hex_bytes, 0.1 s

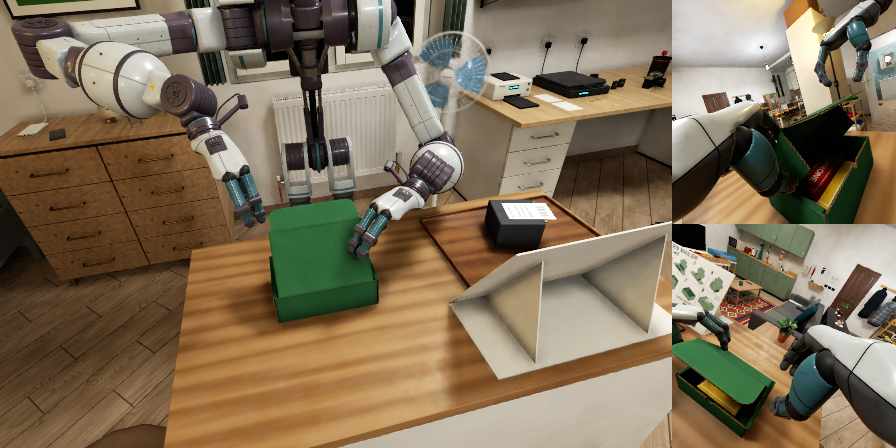R -195 407 644, 22 97 -6, 37 -14 -92, 51, tips 21 22 154, 30 93 155, 6 93 155. L 30 522 647, -55 77 -33, 32 56 77, 51, tips 21 -23 153, 30 -94 155, 6 -93 155. Base. Camera 640, -3 57 82, 100 5 0

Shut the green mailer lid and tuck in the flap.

8907FF81C8737CC85A93C80080080080080080080080080080080080080080080098C800800800800800800800800800800800800
